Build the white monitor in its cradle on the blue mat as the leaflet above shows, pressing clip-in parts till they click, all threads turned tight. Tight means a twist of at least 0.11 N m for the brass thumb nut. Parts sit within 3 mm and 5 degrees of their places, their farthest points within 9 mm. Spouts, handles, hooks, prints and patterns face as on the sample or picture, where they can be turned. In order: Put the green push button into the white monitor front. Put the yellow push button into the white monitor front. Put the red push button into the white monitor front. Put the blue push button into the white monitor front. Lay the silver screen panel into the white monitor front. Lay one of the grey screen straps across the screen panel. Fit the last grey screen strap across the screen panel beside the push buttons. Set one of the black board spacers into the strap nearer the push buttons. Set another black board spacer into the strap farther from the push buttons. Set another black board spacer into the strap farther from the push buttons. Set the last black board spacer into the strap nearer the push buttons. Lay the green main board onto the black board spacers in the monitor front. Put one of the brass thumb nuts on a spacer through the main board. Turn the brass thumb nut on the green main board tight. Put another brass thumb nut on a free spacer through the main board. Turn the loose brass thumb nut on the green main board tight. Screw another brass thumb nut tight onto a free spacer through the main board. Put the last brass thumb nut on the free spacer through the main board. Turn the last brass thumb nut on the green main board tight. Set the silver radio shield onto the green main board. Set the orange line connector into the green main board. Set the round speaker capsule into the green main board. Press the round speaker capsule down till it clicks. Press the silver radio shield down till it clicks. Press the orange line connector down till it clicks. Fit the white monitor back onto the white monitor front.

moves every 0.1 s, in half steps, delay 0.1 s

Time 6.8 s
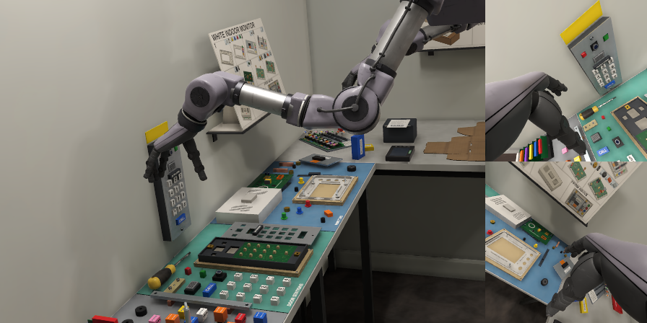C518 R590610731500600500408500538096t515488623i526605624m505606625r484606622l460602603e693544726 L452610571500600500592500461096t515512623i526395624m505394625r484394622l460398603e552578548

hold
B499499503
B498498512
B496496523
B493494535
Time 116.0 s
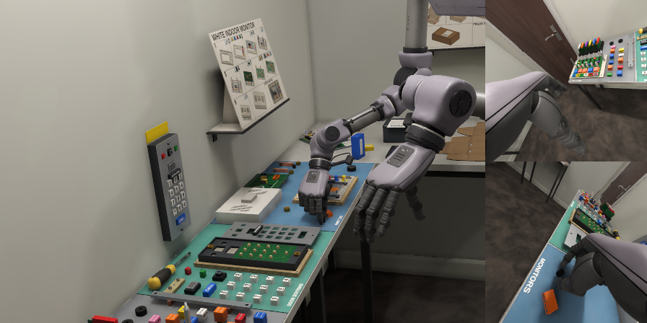C518 R538677642500600500453500412011t515528624i522565626m505544574r489540566l473538559e618593679 L551610478500600500593500536096t515512623i526395624m505394625r484394622l460398603e639578530

hold
Rt500504500i500494500
Rt500504500i500494500
Rt500504500i500494500
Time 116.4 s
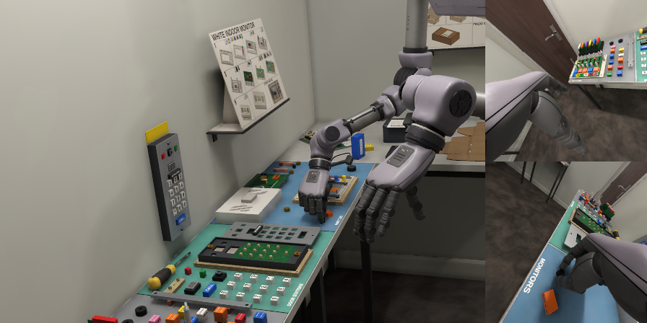C518 R538677642500600500453500412003t515533624i521558626m505544574r489540566l473538559e618593679 L551610478500600500593500536096t515512623i526395624m505394625r484394622l460398603e639578530

Rt500502499i500496498
Rt501505498i500494497m500500497r500500498l500500498
R502498500t501506498r500500497
R500486502t501508498i499493498m500500497l500500497
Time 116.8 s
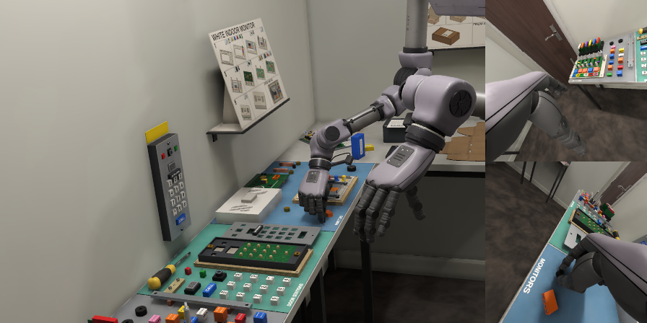C518 R538677642500600500453500412001t515534624i521556625m505544573r489540565l473538558e618593679 L551610478500600500593500536096t515512623i526395624m505394625r484394622l460398603e639578530

R503472506500502500500m500500497r500500497
R511464527500504500500m500500497r500500497l500500498
R524464551498506500500i500496498m500500497r500500497l500501498
R533468575498510500500i500497499m500500497r500501497
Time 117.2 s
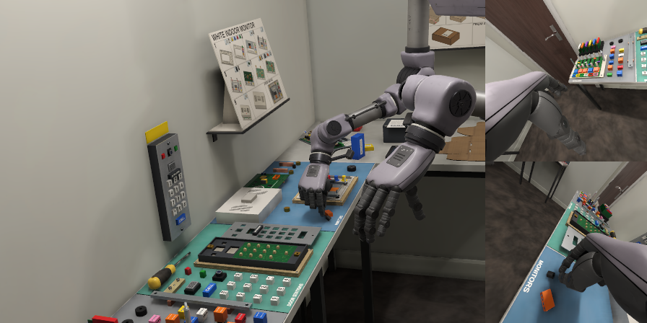C518 R540670646500600500452500413000t515539623i521551624m505544569r489540561l473538555e624593685 L551610477500600500593500536096t515512623i526395624m505394625r484394622l460398603e639578530

R538474586496510500500t500498501i500501501m500500506r500500505l500500505
R541476590496510500500t500501502i500500502
R541476592496512500500t500501501i500499501
R538476586498512500500t500504500r500500502
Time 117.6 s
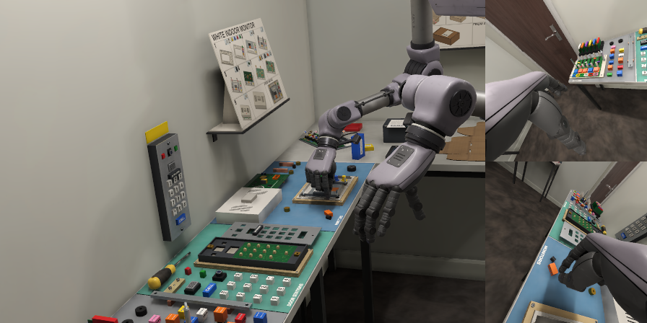C518 R548664664499600498445497416000t515539625i521552626m505544574r489540565l473538559e634588706 L551610478500600500593500536096t515512623i526395624m505394625r484394622l460398603e639578530

R535480576498510500500i500496499
R519490540t500508498i499492497m500500497r500500498l500500498
R505498511t501505498i500494498r500500497
Rm500500497r500500497l500500497
